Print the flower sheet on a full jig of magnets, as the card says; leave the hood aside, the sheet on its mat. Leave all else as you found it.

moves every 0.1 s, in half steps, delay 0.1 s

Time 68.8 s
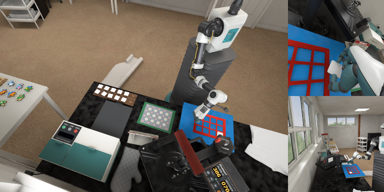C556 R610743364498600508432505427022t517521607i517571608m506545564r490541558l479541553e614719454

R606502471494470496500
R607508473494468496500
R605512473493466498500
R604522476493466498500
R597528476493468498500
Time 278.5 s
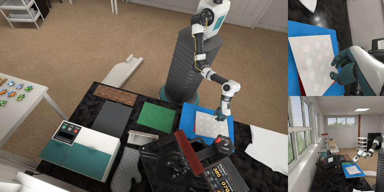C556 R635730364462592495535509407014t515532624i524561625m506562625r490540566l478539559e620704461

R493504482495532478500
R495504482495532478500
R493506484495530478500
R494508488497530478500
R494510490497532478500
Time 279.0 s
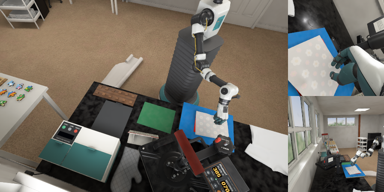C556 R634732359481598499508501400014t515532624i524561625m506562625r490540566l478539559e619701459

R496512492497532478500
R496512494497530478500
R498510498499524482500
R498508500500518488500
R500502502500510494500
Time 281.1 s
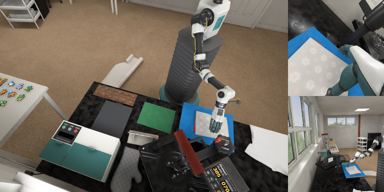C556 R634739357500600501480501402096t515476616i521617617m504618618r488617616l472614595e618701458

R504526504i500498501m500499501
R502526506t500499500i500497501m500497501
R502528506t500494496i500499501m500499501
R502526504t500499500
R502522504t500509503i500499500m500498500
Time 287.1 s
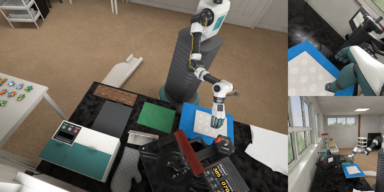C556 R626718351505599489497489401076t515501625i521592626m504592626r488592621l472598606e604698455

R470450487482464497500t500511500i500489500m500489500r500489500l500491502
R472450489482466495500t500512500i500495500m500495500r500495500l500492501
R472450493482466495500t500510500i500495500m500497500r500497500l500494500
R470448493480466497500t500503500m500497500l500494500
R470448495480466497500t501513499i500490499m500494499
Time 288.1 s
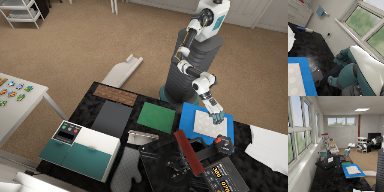C556 R612695345523591466549459423045t515517625i521577625m504577625r487578622l472580609e572683455

Rt500499500
hold
hold
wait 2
B504501497
B510503492
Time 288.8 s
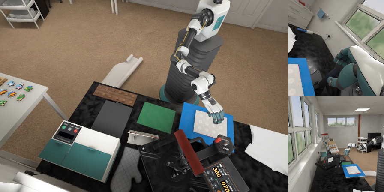C556 R612695345524591465549458424046t515516625i521578625m504578625r487578622l472580609e572683455

B517504485
B523506480
B530507475
B535508470
B540509466
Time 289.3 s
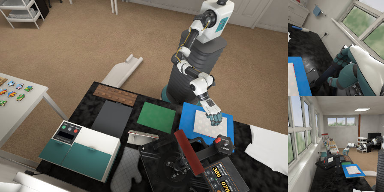C556 R607694341521591464545458421046t515516625i521578625m504578625r487578622l472580609e574683452

B544510463
B546511461
B548511459
B548511459
B547510460
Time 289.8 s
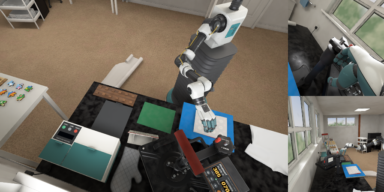C556 R595695330515591461532458415046t515516625i521578625m504578625r487578622l472580609e580683445

B545510461
B543510463
B540509466
B535508470
B529507474
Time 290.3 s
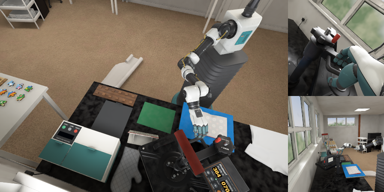C556 R583695322510591459519458411046t515516625i521578625m504578625r487578622l472580609e584683439

B524506479
B517504485
B511503491
hold
hold
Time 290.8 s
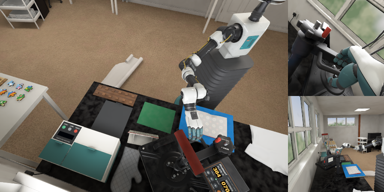C556 R577695319507591459514458410046t515516625i521578625m504578625r487578622l472580609e585683437

hold
hold
hold
hold
R506506495
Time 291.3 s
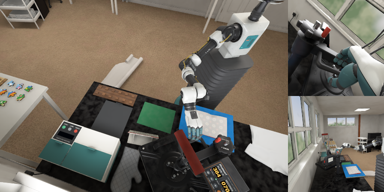C556 R577695320507591459514458410046t515516625i521578625m504578625r487578622l472580609e585683436

R508518489
R509528482
R507532479
R508532480
R506528486
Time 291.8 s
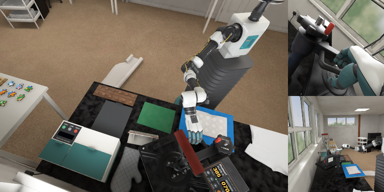C556 R578700316507591459514458410046t515516625i521578625m504578625r487578622l472580609e590686432

R505520491
R503514496
hold
hold
hold
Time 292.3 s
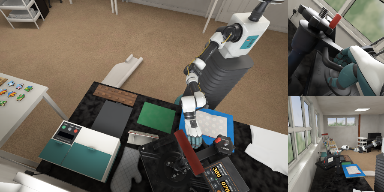C556 R579706313507591459514458410046t515516625i521578625m504578625r487578622l472580609e594687429

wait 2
Rt500505500i500495500m500495500r500495500l500494500
hold
Rt500505500i500495500m500495500r500495500l500494500
Rt500504500i500495500m500495500r500495500l500495500
Rt500504500i500495500m500495500r500495500l500495500
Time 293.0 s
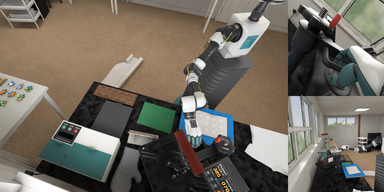C556 R579706313507591459514458410036t515521625i521572625m504572625r487573622l472573609e594687429

Rt500505500i500495500m500495500r500495500l500498500
Rt500505500i500495500m500495500r500495500l501500500
R502498504t500505500i500495500m500495500r500495500l500501500
Rt500505500i501495500m500495500r500495500
Rt500505500i501495500m500494500r500495500
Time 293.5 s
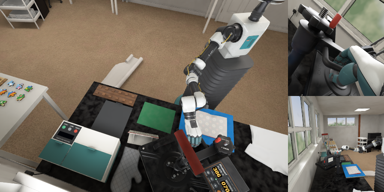C556 R578706313507591459514458410019t515529625i521563625m504563626r487564622l472573609e594687429

Rt500505500i500495500m500494500r500495500
Rt500505500i500495500m500494500r500500499
Rt500505500i500494500m500494500r500501499
R502494504t499505500i500494500m500494500
Rt499505500i500494500m500495500
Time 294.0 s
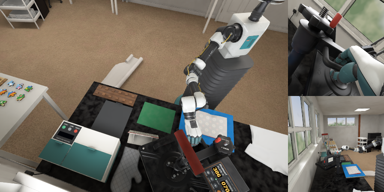C556 R579707313507591459514458410005t516536625i521556626m504555626r487563621l472573609e594687429

Rt500505500i500499500
R505498506502504499500t500504500i500497499r500501500
R510502511503512496500t501512495i499489496m501496498r500499500l500499500
R516504519504520494500t503524488i498483493m501492495r501497499l500498500
R522504531505530491500t505531483i498478490m501489494r501495499
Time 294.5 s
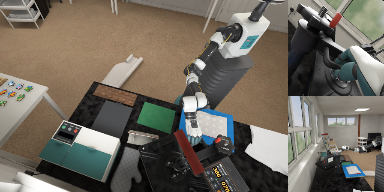C556 R580707313506591460506459409000t514544623i521554626m504551625r487564621l472576609e594690431

R527502545506536490500t505526486r501495498l501495500
R531498554505538488500r500496499
R534496557503540487500t506525486m501491495l501496500
R540496554502540486500r500498500l500497500
R542496549500540487500m501491495l499497500
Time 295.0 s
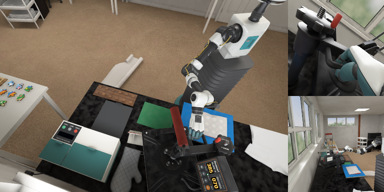C556 R586708323503593462474464410000t514547621i520554626m504551625r488560620l473576609e594698440

R543496541500540487500r500499500
R544496534498540487500r500498500
R546496531498538487500l500498500
R549496527496538488500i500478490r500498500
R553496525496538488500
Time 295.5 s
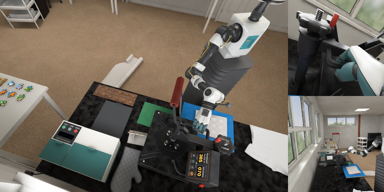C556 R596708331500592461441468425000t514547621i520555626m505551625r488558621l472574609e607708441

R558494523495538489500t504524486r500498500
R561494519495538489500
R563494516492538488500
R563494511491538491500r500498500
R563494505489538492500t504523487i499477489r500498499
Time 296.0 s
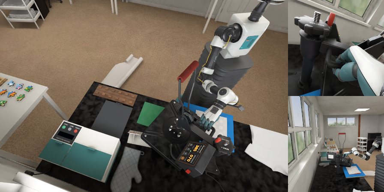C556 R607708333495591458419472448000t514548621i520555626m505551625r488556621l473574609e626713436

R562494499489538492500
R562494494489538492500r500498500
R559494489488538495500
R559492484489538496500i497479490l500498500
R559492480487536497500r500498500
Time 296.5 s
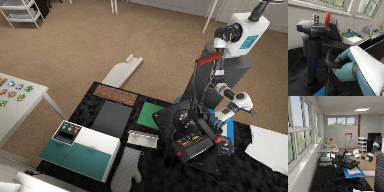C556 R621708331484587454405474484000t515548621i522554626m505551625r488553620l472573609e651710429

R559492475487536497500i497478490
R557492472487536500500l501498500
R555492466487536500500r500498499
R551492464487536502500
R545492464487534502500t503522488r500499500
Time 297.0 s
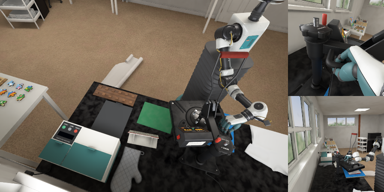C556 R631708324469583453405475519000t515548621i521555626m505551625r488550620l473571609e663698418

R536492469490526503500
R526490480494516501500t501512495i499488496m500495498
Rt499500500i500500501m500500501l500501500
R508490503498502501500t500498500i500502500m500502500r500503500l500503500
Rt500497499i500503499m500504499r500504500l500505500
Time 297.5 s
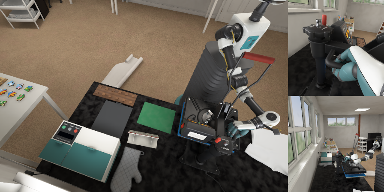C556 R636708319462580454409475532000t515546622i522559627m505552626r488551620l473572609e666688411

Rt499489500i500508498m500512499r500508500l500511500
Rt499471502i500522498m500521501r500518501l500520499
Rt500470502i499519499m500517500r500517501l500515499
Rt500482502i499511500m499514500r500517501l500503500
Rt500495501r500510501
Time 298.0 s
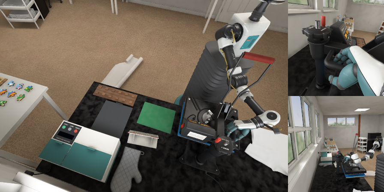C556 R636707319462580454409475532045t515516624i521578625m505573625r488572621l473589609e666688411

Ri500499500l499496500
Ri500499500l499497499
Rr500501500l499496499
R503494505
R504488509500498500500l500499499
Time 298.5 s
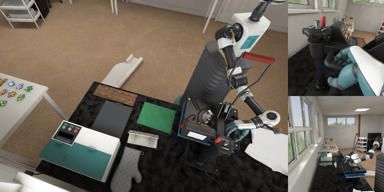C556 R636707319462580454409475532046t515517625i521577625m504577625r488578622l472580610e666688411

R507482514
R510476520500496500500
R515470522502496499500
R520464523502496499500
R528460522
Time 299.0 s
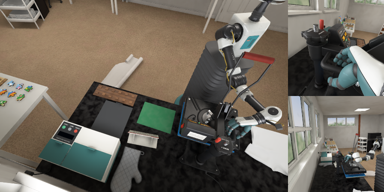C556 R639701323464581453407476529046t515517625i521577625m504577625r488578622l473580609e668691414

R538460519
R545462514
R538470510
R526480507
hold
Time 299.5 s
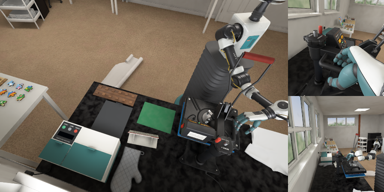C556 R648694326464581453407476529046t515517625i521577625m504577625r488578622l473580609e674689415

hold
hold
hold
R509482496500494504500t500494500i500506500m500506500r500506500l500506500
R516464488502488508500t500483500i500517500m500517500r500516500l500513499
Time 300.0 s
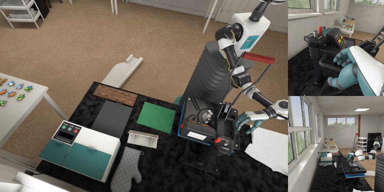C556 R648693326464581453407475528048t515516625i521579625m504579625r488579622l473581609e674688415

R523444480503480514500r500516500l500512498
R527430473504476518500
R531424472503474519500l500504498
R531424472503474519500
R526438476503478514500l499505498
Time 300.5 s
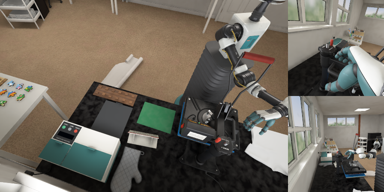C556 R655677318463577448408461508079t515500625i521594625m504594625r488595622l473592608e677682412

R519452484501484511500
R510474493501490506500
R504488500499496503500
hold
hold
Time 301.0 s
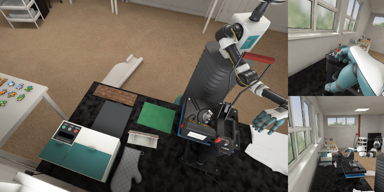C556 R657671315463576446410456500080t515499625i521594625m504594625r488595622l473593608e678680411

hold
B498501500
B491504500
B482509500
B473514500
B465518500
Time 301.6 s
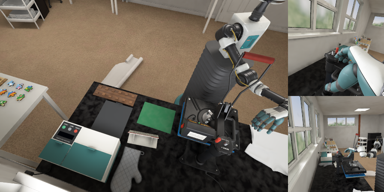C556 R658672320463576446410456500080t515499625i521594625m504594625r488595622l473593608e681680419

B458521500
B453524500
B447527500
B444528500
B442529500
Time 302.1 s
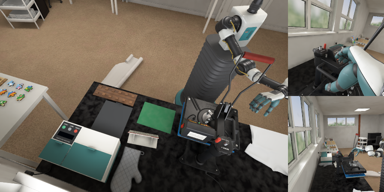C556 R665671345463575446410456500080t515499625i521594625m504594625r488595622l473593608e686680441

B443529500
B445528500
B448527500
B452524500
B458521500
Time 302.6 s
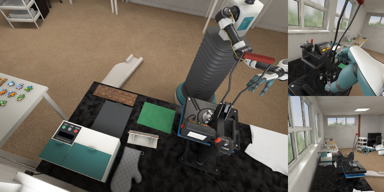C556 R675671382463575446410456500080t515499625i521594625m504594625r488595622l473593608e697680480

B465518500
B473514500
B482509500
B491505500
hold
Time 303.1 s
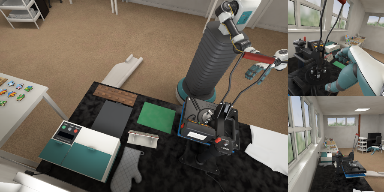C556 R680670399463575445410456500080t515499625i521594625m504594625r488595622l473593608e700680493

hold
hold
hold
hold
hold
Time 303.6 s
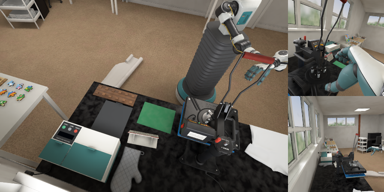C556 R679671397463575446410456500080t515499625i521594625m504594625r488595622l473593608e701680494

hold
hold
hold
hold
R493476504501494502500
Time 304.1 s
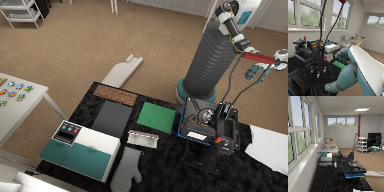C556 R679671398463575446410456500080t515499625i521594625m504594625r488595622l473593608e701680494

R482454504501488506500
R467428505500480509500
R458412505502476513500
R452400506503474514500
R453400508501472515500
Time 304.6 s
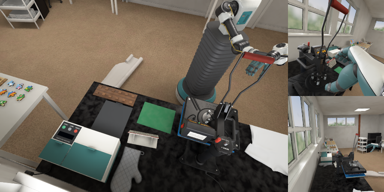C556 R673658398466574442414451488080t515499625i521594625m504594625r488595622l473593608e698681493

R453398510501470515500
R456400510500472518500
R456398510501472520500
R455398509501472520500
R455400504501470520500
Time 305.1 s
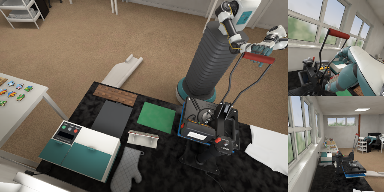C556 R660631399472570435429439465080t515499625i521594625m504594625r488595622l473593608e688675487

R455406500500470522500
R454410493501472524500
R455416486501472524500
R456426475503472525500
R457440468503474525500
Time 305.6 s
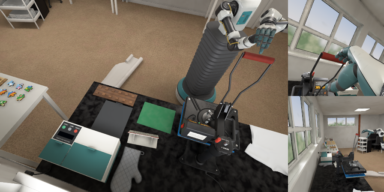C556 R649610397476566429451428450080t515499625i521594625m504594625r488595622l473593608e677665481

R464462462504474527500
R471482459506476526500
R478512455504484518500
R483532452502492508500
R489544450499496503500
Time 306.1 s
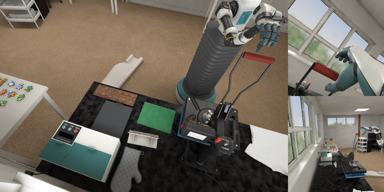C556 R639604385477565427480424439080t515499625i521594625m504594625r488595622l473593608e665656479

R489540454
R490536461
R491528469
R494518478
R497512486
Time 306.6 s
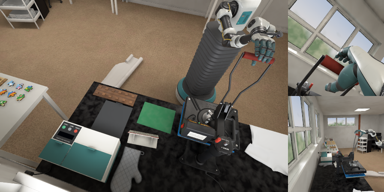C556 R636613374477564427481423439080t515499625i521594625m504594625r488595622l473593608e663657479

R499504494
hold
hold
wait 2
Rt500504500i500495500m500495500r500496500l500494501
hold
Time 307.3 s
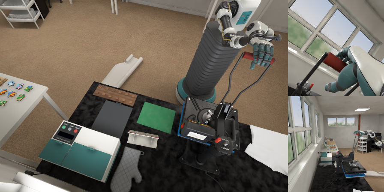C556 R635615372477564427481423439079t515500625i521594625m504594625r488595622l473593608e662657479

Rt500504500i500495500m500495500r500496500l500495501
Rt500504500i500495500m500495500r500495500l499500499
Rt500504500i500495500m500495500l499502499
Rt500504500i500495500m500495500r500495500l499503498
Rt500504500i500495500m500495500r500495500l499504498
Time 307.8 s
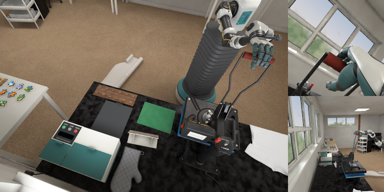C556 R635615372477564427481423439064t515506625i521585625m504585625r488587622l474582611e662657479

Rt500504500i500495500m500495500r500495500l499504498
Rt500504500i500495500m500495500r500495500l499508498
Rt500504500i500495500m500495500r500495500
Rt500504500i500495500m500495500r500495500
Rt500504500i500495500m500495500r500495500
